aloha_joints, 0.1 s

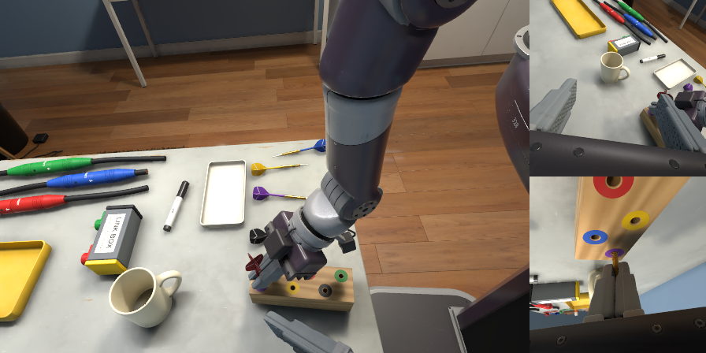R joints -26 56 36 93 1 -47 1, 465 7 87, 60 28 -74, -42 91 1, 5. L joints 21 -13 83 93 -64 -51 -165, 447 171 295, 73 -47 -50, -56 -82 -4, 94. Torso joints 796. Camera 403 194 593, 10 -63 -77, -99 -6 -8
[0.372, -0.221, 1.444, 1.617, -1.126, -0.895, -2.878, 1.00, -0.454, 0.978, 0.632, 1.620, 0.013, -0.821, 0.011, 0.06, 0.796]

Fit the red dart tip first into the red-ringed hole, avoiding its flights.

[0.372, -0.222, 1.444, 1.618, -1.125, -0.895, -2.879, 1.00, -0.452, 0.891, 0.633, 1.688, 0.011, -0.802, 0.010, 0.00, 0.796]
